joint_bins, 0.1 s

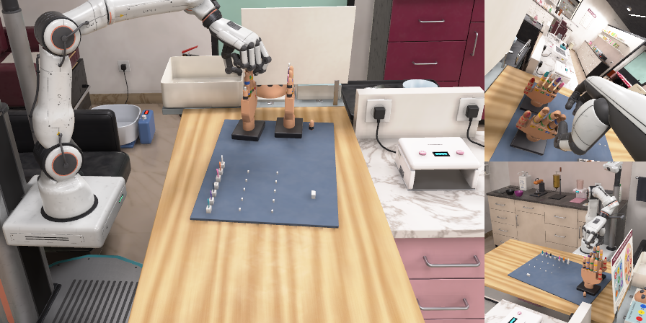R joints -38 4 86 -60 78 42, 598 267 214, 11 -3 -99, 95 -30 11, 19, tips 24 38 154, 24 95 156, 9 62 105, -14 57 94, -30 56 84. Torso joints 303. Base. Camera 714 -1308 823, -8 86 -50, 100 8 -2

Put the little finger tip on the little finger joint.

132 127 125 136 124 116 34 128 128 128 128 128 128 128 128 128 128 128 128 128 128 128 128 128 128 128
